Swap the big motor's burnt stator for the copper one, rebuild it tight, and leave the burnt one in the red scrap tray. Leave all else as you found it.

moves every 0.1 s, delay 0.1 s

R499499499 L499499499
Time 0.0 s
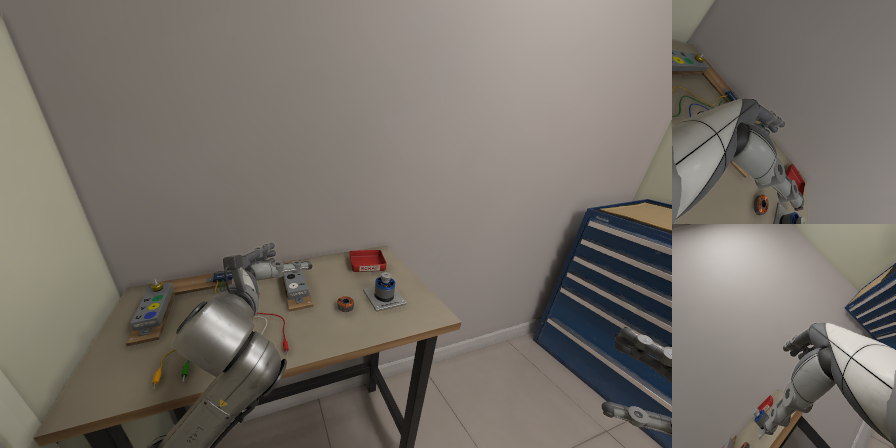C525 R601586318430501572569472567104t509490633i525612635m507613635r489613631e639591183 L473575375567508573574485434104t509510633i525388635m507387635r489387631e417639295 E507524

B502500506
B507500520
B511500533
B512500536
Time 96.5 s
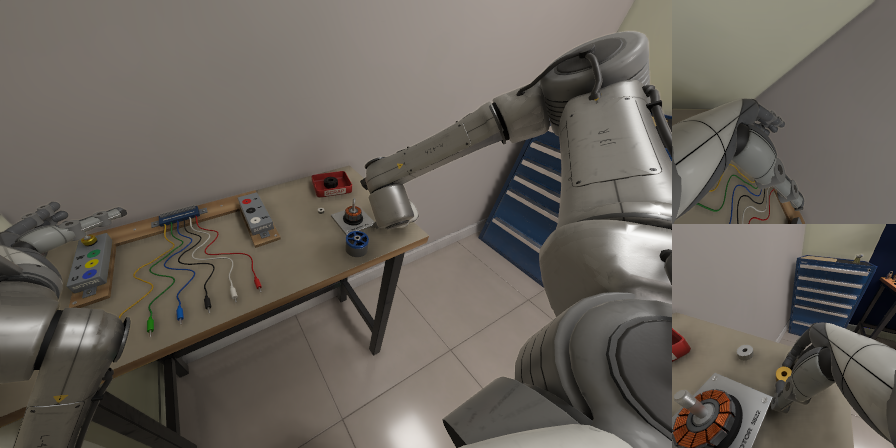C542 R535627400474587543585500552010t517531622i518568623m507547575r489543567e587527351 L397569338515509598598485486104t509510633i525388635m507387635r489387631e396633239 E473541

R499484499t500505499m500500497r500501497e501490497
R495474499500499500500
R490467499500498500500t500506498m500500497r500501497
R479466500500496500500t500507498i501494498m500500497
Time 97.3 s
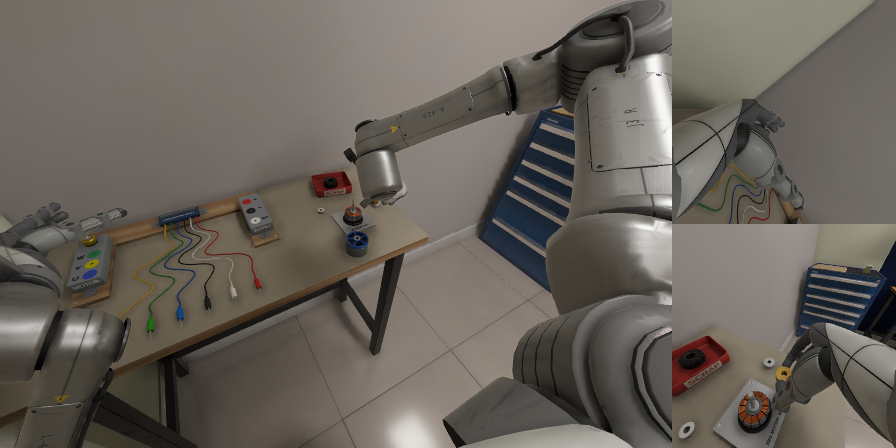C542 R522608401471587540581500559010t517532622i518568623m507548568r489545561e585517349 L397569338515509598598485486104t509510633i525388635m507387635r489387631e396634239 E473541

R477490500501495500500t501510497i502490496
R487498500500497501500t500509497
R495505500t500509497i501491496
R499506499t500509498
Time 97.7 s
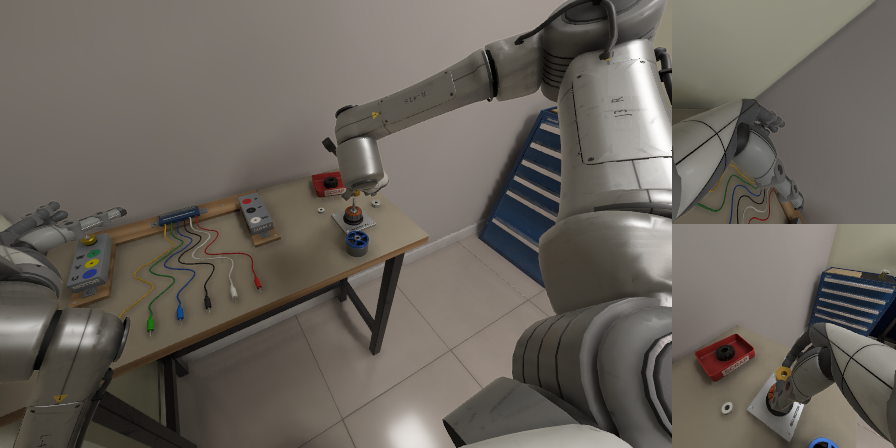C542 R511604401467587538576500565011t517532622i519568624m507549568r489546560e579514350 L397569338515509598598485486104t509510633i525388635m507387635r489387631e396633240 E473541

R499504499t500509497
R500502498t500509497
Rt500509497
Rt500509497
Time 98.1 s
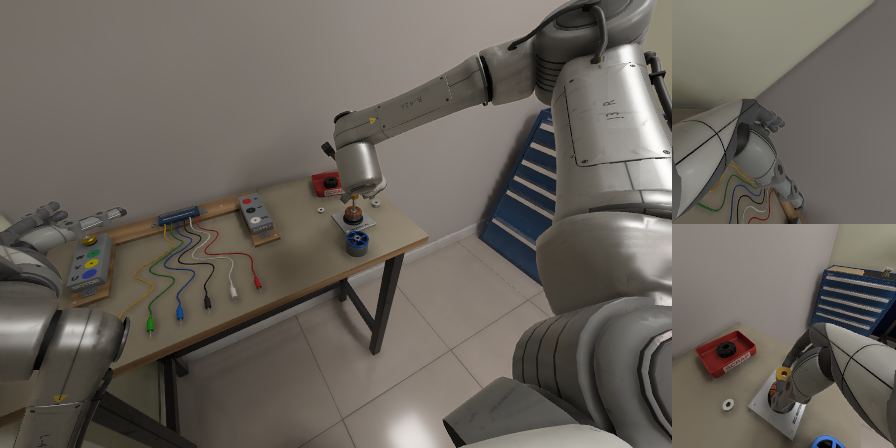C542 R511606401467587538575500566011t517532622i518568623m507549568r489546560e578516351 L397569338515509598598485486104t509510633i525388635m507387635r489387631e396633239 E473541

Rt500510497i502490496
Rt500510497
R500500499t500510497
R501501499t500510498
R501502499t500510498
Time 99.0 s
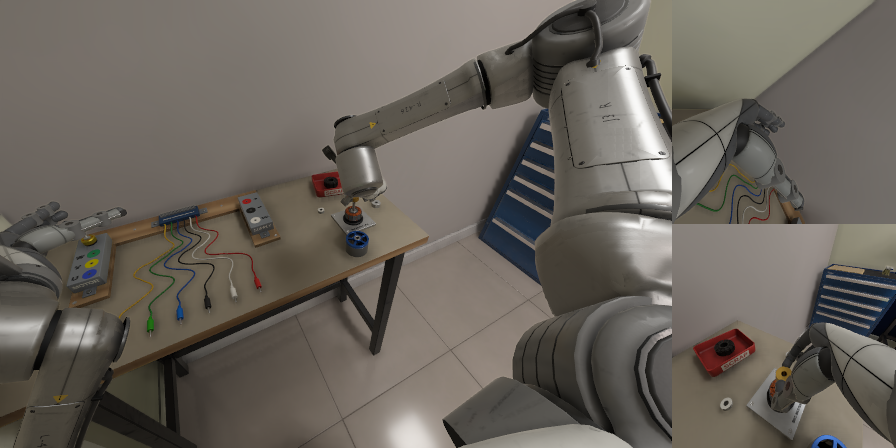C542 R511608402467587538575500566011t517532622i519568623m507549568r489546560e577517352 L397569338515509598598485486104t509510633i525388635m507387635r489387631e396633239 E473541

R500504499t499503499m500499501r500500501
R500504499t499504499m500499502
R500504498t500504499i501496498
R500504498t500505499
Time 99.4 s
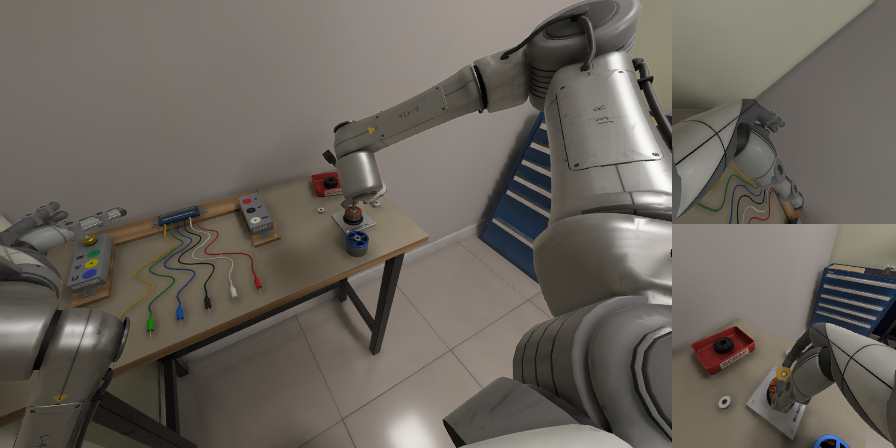C542 R511611402467587538575500566011t517531622i518568624m507548569r489546561e577518352 L397569338515509598598485486104t509510633i525388635m507387635r489387631e396633239 E473541

R500503499t500505499
R500503499t500506499i501495499m500500499
R500504499t500506498i501495498
R500504499t500506498r500500499
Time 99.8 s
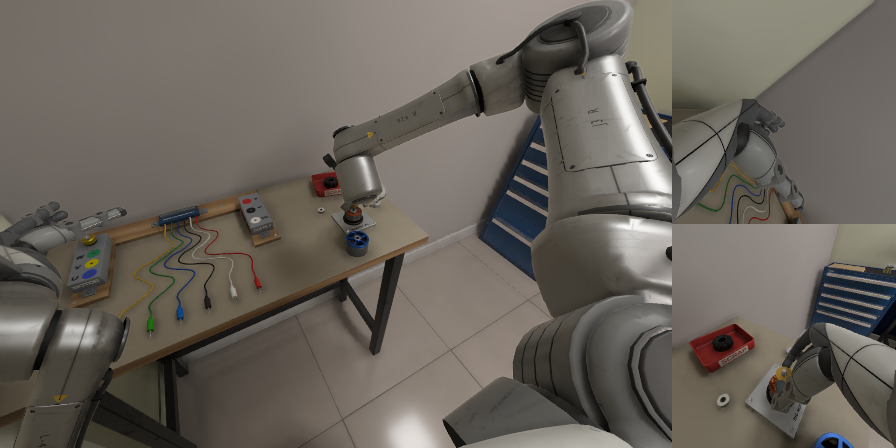C542 R511612402467587538575500566011t517531622i518568623m507548570r489546561e576519353 L397569338515509598598485486104t509510633i525388635m507387635r489387631e396633239 E473541

R500504499t500505499
R500504499
R500504499t499505499
R500504499t500505498
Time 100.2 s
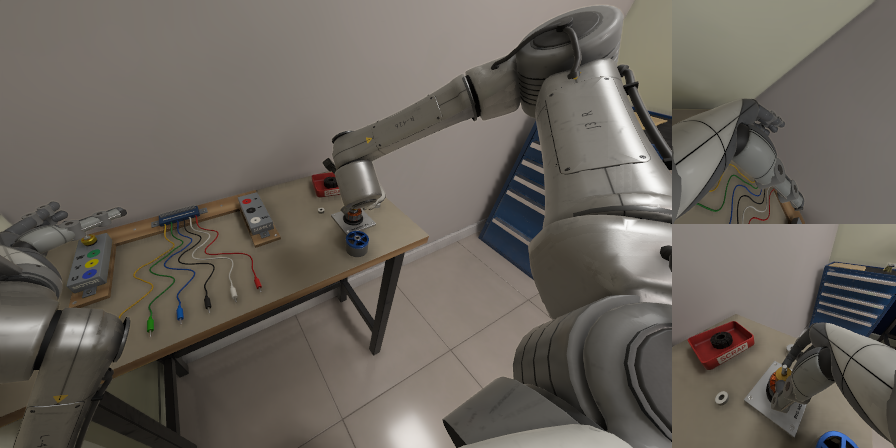C542 R511615402467587538575500566011t517532622i519568623m507548569r489546560e575521354 L397569338515509598598485486104t509510633i525388635m507387635r489387631e396633239 E473541

R500504499t500505498
R500504499
R500503499t500506499
R500502498
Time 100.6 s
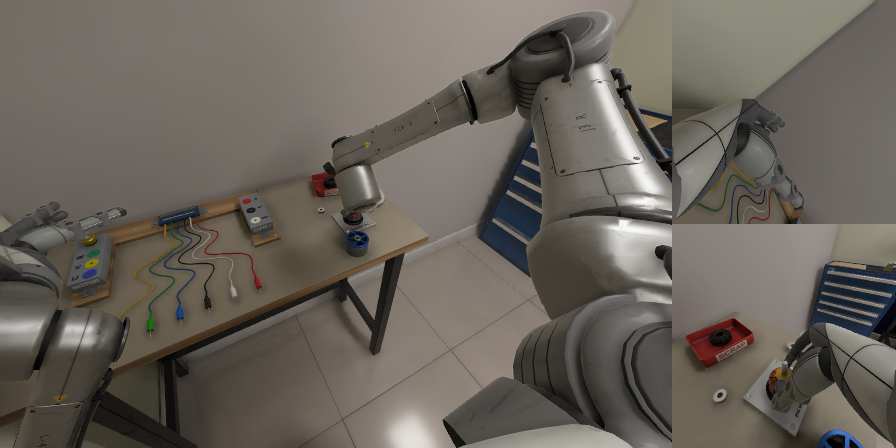C542 R511617402467586538575500566011t517531622i519568623m507548569r489546560e574522354 L397569338515509598598485486104t509510633i525388635m507387635r489387631e396633239 E473541

Rt500507499i501493498m500501499
R500501499t500508498i501491497
Rt500509498i501490497
Rt500508498i501492497
R500500499t500503499i500498499
R500500499500499500500t500499500i500501500
Ri500501500
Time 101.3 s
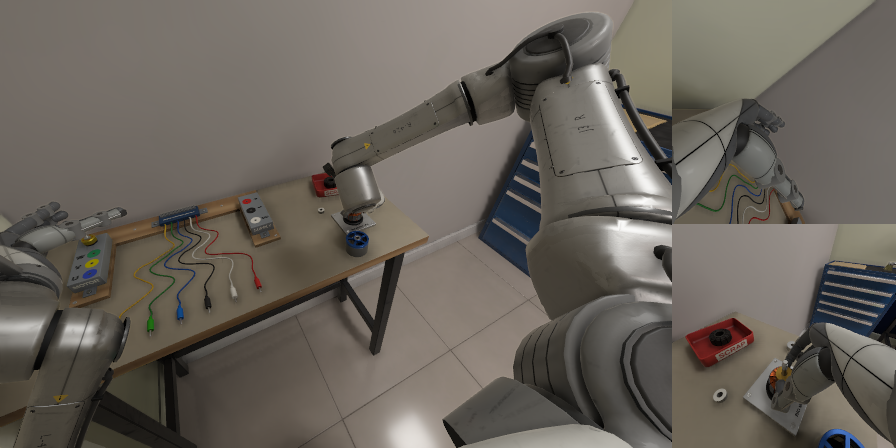C542 R511618402467586538575500566011t517532621i519568623m507549568r489546560e574522355 L397569338515509598598485486104t509510633i525388635m507387635r489387631e396633240 E473541

Rt500499500i500501500
Rt500499500i500501500
Rt500497500i500503500
Rt499494501i499507501m500499504r500499503
R500498499t499493501i499508501m500499506r500498506
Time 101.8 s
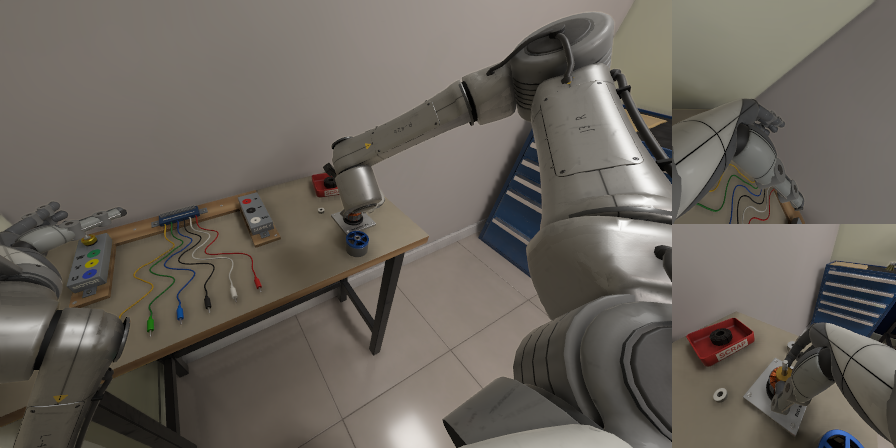C542 R511618402466586538575500566014t516530621i519570623m507549568r489546560e575522354 L397569338515509598598485486104t509510633i525388635m507387635r489387631e396633240 E473541

R500492498t499493502i498508501m500500506r500497507
R500485497t499494501m500500506r500499506
R501475493t499495500i499503500m500499505r500499505e505485493
R503469485500499499500t499494501i499505500m500499505
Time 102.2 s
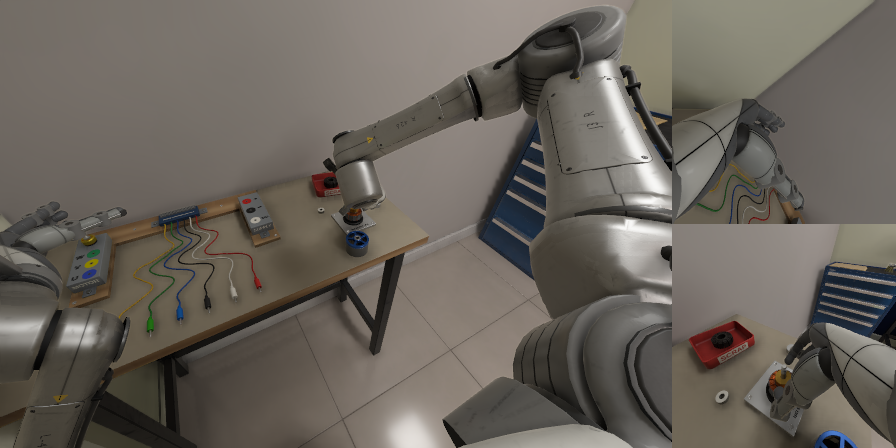C542 R511613401466586537575500566026t515522623i517580624m507548576r489544568e576520353 L397569338515509598598485486104t509510633i525388635m507387635r489387631e396633239 E473541

R504475473t498493505i499507504r500500502
R506485463499499499500t498490508i500509507
R507497456499498499500t498492507i500508508
R507505453499498499500t498493504e500499500
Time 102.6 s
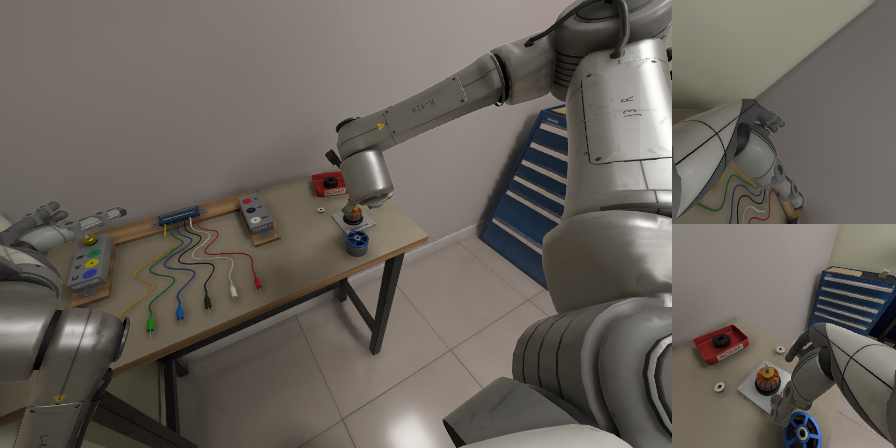C542 R514604388467587536574500568041t513512629i516589629m507547580r489543571e581514349 L397569338515509598598485486104t509510633i525388635m507387635r489387631e396633240 E473541

R506507459499498499500t500499501e496500502
R505506468e495501503
R504505477499499499500t500502500
R502503485
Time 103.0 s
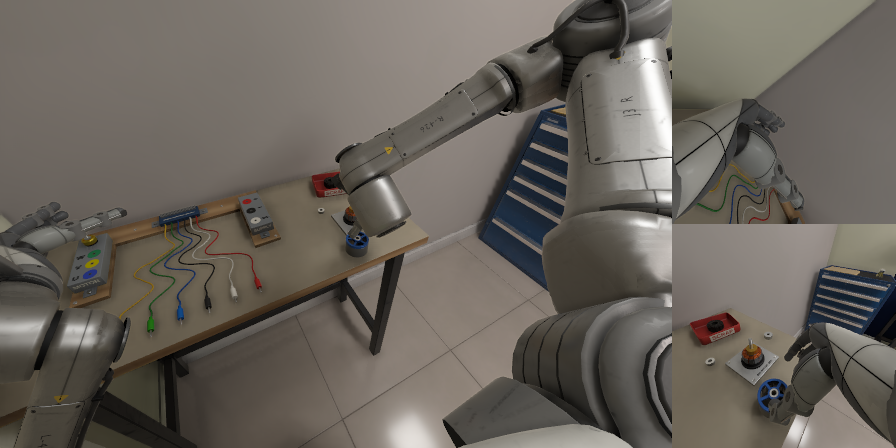C542 R516608372467588535572500569044t512509631i516592633m507547580r489543571e581514349 L397569338515509598598485486104t509510633i525388635m507387635r489387631e396633239 E473541

R501501491
R501500494499500500500
hold
R500499498
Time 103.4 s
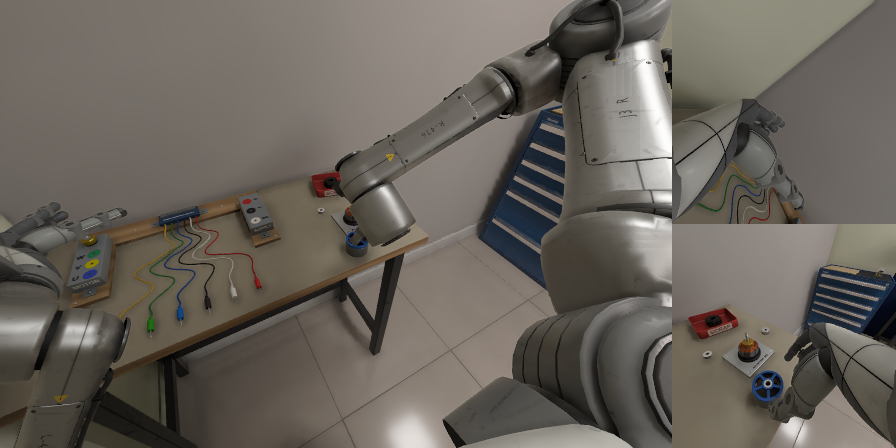C542 R517608369467588534572500570044t512510632i516592633m507547580r489543571e580514350 L397569338515509598598485486104t509510633i525388635m507387635r489387631e396633239 E473541

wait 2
R497504501
R495509504
R492514507
R491518509
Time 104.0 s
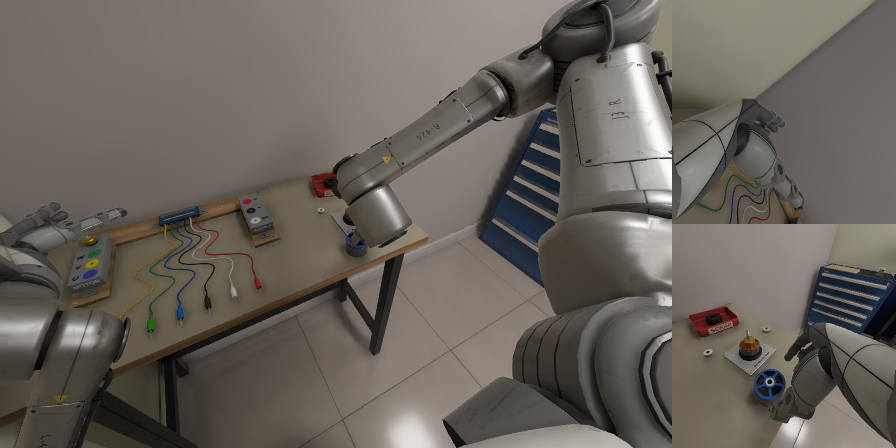C542 R516610370467588534572500570044t512510632i516592633m507547580r489543571e578516351 L397569338515509598598485486104t509510633i525388635m507387635r489387631e396633240 E473541

R492519507
R495517504
R498512501
R499507500t500501498i500498498
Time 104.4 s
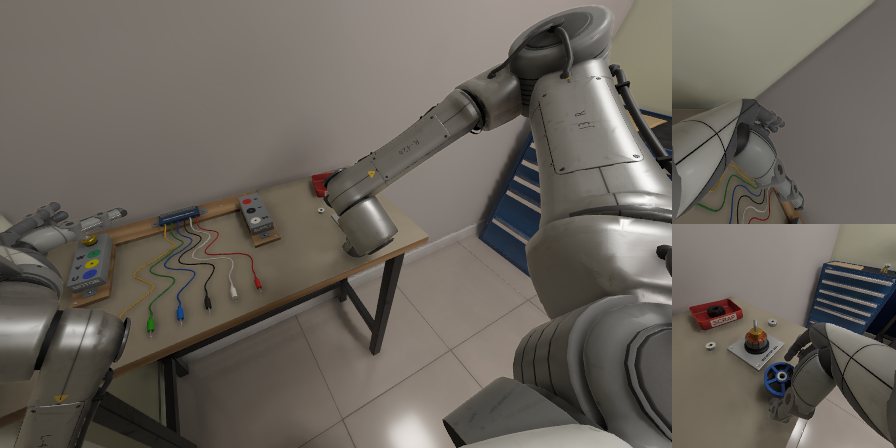C542 R513618373467588534572500570044t512510632i516592633m507547580r489543571e573521355 L397569338515509598598485486104t509510633i525388635m507387635r489387631e396633239 E473541

R499505500t501504495i500495495
R499503500t501504495i500495495
Rt501505495i500495495
Rt501505495i500495495
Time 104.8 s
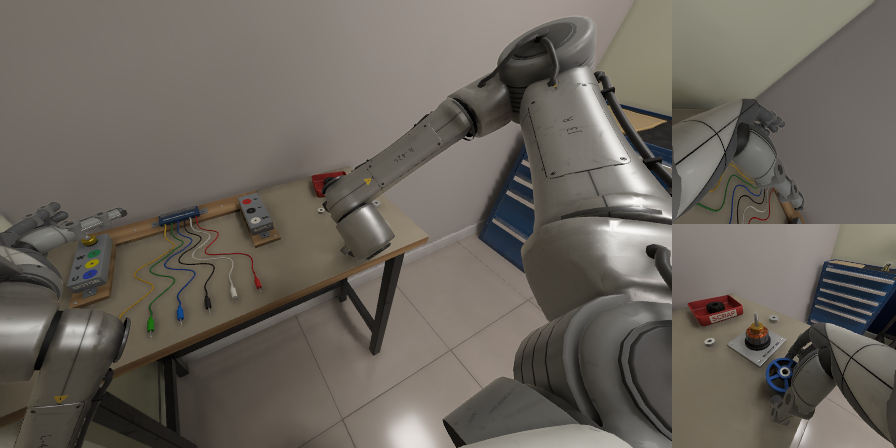C542 R512622374467588534572500570039t513513628i516588629m507547580r489543571e571523356 L397569338515509598598485486104t509510633i525388635m507387635r489387631e396633239 E473541

Rt500503497i500499499
Rt500508501i502491500m500500499r500500499
R500499499t501518501i503480498m500500496r500500497
Rt501525498i504474494e496498500
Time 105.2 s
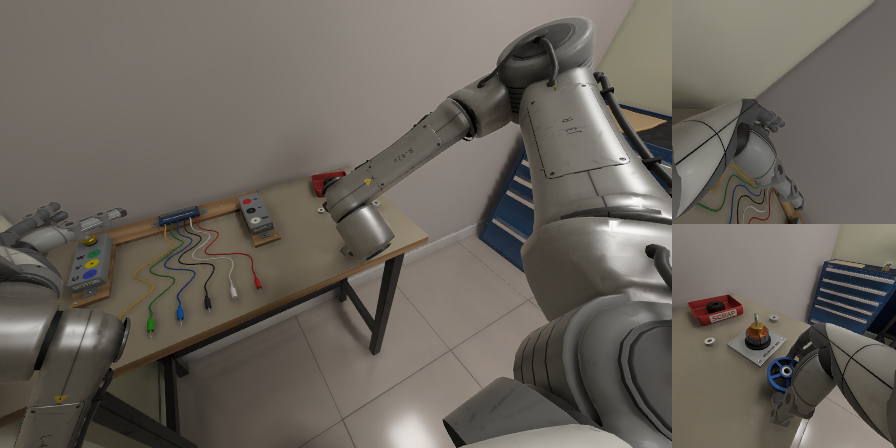C542 R512622374467588534572500570034t514516624i516586626m507547580r489544571e571523356 L397569338515509598598485486104t509510633i525388635m507387635r489387631e396633239 E473541

Rt501526495m500500497r500500497
Rt502525493i503476491m500500497r500500497
Rt502525493m500500497r500500497
Rt502525493m500500497r500500497
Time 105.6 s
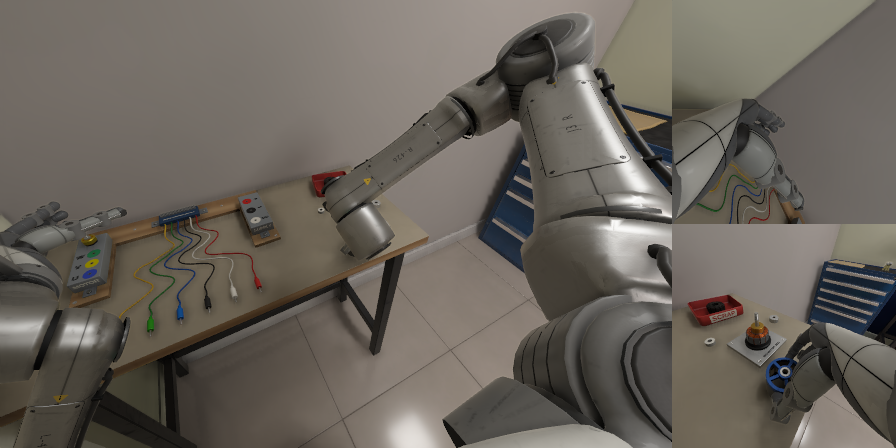C542 R512622374467588534572500570032t514517626i517584627m507547576r489544568e571522356 L397569338515509598598485486104t509510633i525388635m507387635r489387631e396633240 E473541

R500498499t501524494i503477492m500500497r500501497
R500492498t501523495i503477493m500500497r500501497
R500484499t501522495i503478493m500500497r500501497
R500474503t501522495m500501497r500501498
